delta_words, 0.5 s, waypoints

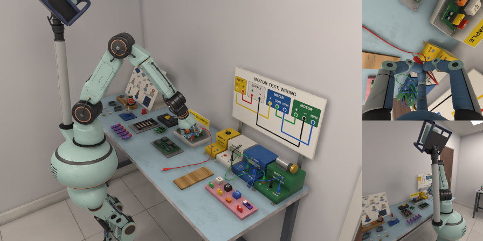R 50 836 1377, 35 90 27, 76 -44 48, 2, tips 0 -8 129, 9 4 132, -9 3 132. Base. Camera 998, -1 48 88, 100 2 0

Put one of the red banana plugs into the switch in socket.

R right 98 down 18 away 19 tipaway 10 ccw 1 tipright 18 close 2t500502500i492497495m509497494
